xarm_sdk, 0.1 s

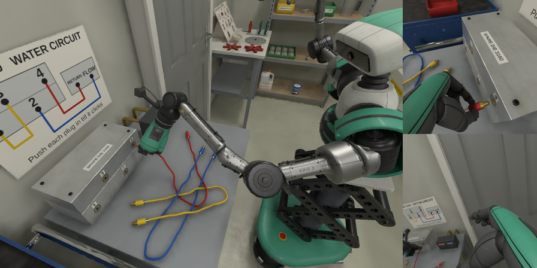R 446 -248 470, 24 82 -52, 97 -16 18, 96, tips 15 -12 123, 21 106 124, 4 106 125, -13 107 122, -28 104 102. L 707 374 101, 53 -17 -83, 10 -96 26, 3, tips 15 -33 124, 16 -57 125, 7 -45 63, -10 -42 56, -22 -41 51. Base. Camera 325 718 603, 31 -66 -68, -91 -41 -1
right.set_servo_cartesian([445.9, -248.3, 470.4, 160.8, -56.3, 96.5])
right.set_gripper_position(850)
right.move_thumb(15.0, -12.0, 123.1)
right.move_index(21.1, 105.6, 124.2)
right.move_middle(4.0, 106.2, 125.3)
right.move_ring(-12.5, 106.7, 121.6)
right.move_little(-28.1, 104.4, 102.2)
left.set_servo_cartesian([707.3, 374.1, 101.0, 162.8, -29.8, 14.6])
left.set_gripper_position(23)
left.move_thumb(14.8, -33.3, 123.9)
left.move_index(16.0, -56.7, 125.1)
left.move_middle(6.8, -45.1, 63.3)
left.move_ring(-10.4, -42.0, 56.1)
left.move_little(-21.7, -40.9, 51.3)
base.move(0.0, 0.0, 0.0)

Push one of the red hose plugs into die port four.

right.set_servo_cartesian([445.5, -248.1, 470.5, 160.8, -56.4, 96.5])
left.set_servo_cartesian([709.0, 375.7, 100.6, 162.8, -29.8, 14.6])
left.set_gripper_position(0)
left.move_thumb(18.8, -60.0, 112.8)
left.move_index(21.2, -31.3, 113.0)
left.move_middle(6.7, -44.6, 63.4)
left.move_ring(-10.6, -42.2, 55.7)
left.move_little(-21.0, -40.4, 51.8)
